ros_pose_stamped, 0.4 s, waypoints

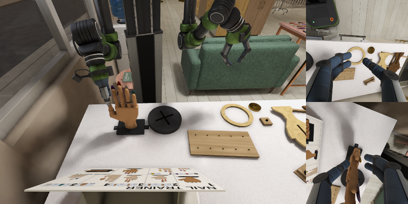R 457 -272 202, -4 -2 -100, -99 -12 5, 34, tips 0 -26 145, 12 25 146, -12 25 146. L 424 306 251, 6 20 -98, 26 94 21, 26, tips 0 22 145, 12 -21 147, -12 -21 147. Camera 920 -194 584, -70 16 -69, 26 97 -3
right_pose: {position: {x: 0.4568, y: -0.2719, z: 0.2024}, orientation: {x: 0.750, y: -0.661, z: -0.010, w: 0.022}}
right_gripper: {position: 0.0338}
right_thumb: {thumb_x: 0.0000, thumb_y: -0.0256, thumb_z: 0.1453}
right_index: {index_x: 0.0115, index_y: 0.0253, index_z: 0.1463}
right_middle: {middle_x: -0.0115, middle_y: 0.0252, middle_z: 0.1461}
left_pose: {position: {x: 0.4245, y: 0.3064, z: 0.2509}, orientation: {x: 0.134, y: 0.985, z: 0.104, w: 0.018}}
left_gripper: {position: 0.0257}
left_thumb: {thumb_x: 0.0000, thumb_y: 0.0217, thumb_z: 0.1454}
left_index: {index_x: 0.0115, index_y: -0.0212, index_z: 0.1467}
left_middle: {middle_x: -0.0115, middle_y: -0.0210, middle_z: 0.1469}

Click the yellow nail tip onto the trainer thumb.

right_pose: {position: {x: 0.4243, y: -0.3166, z: 0.2167}, orientation: {x: 0.750, y: -0.662, z: -0.011, w: 0.022}}
right_gripper: {position: 0.0344}
right_thumb: {thumb_x: 0.0000, thumb_y: -0.0252, thumb_z: 0.1448}
right_index: {index_x: 0.0115, index_y: 0.0253, index_z: 0.1464}
right_middle: {middle_x: -0.0115, middle_y: 0.0258, middle_z: 0.1463}
left_pose: {position: {x: 0.4245, y: 0.3063, z: 0.2509}, orientation: {x: 0.134, y: 0.985, z: 0.104, w: 0.018}}
left_gripper: {position: 0.0261}
left_thumb: {thumb_x: 0.0000, thumb_y: 0.0215, thumb_z: 0.1452}
left_index: {index_x: 0.0115, index_y: -0.0213, index_z: 0.1463}
left_middle: {middle_x: -0.0115, middle_y: -0.0208, middle_z: 0.1469}
